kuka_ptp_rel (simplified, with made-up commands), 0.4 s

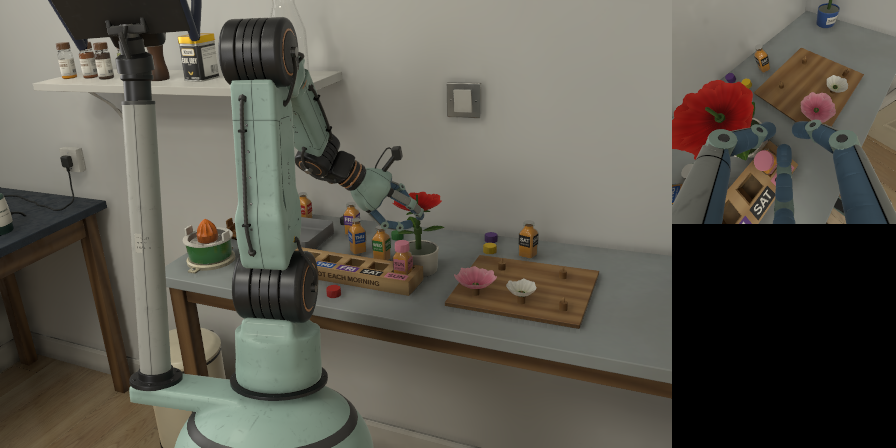R joints -3 -12 139 104 -45 66, 350 -149 176, 39 -65 -65, -90 -11 -42, 22, tips 0 -19 147, 17 10 146, -16 10 147. Torso joints 149. Base. Camera -973 -440 702, 88 31 -37, 30 -95 -7

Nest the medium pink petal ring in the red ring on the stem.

PTP_REL {A1 7.57, A2 8.24, A3 -4.29, A4 8.84, A5 0.20, A6 0.04}
GRIP(22.5)
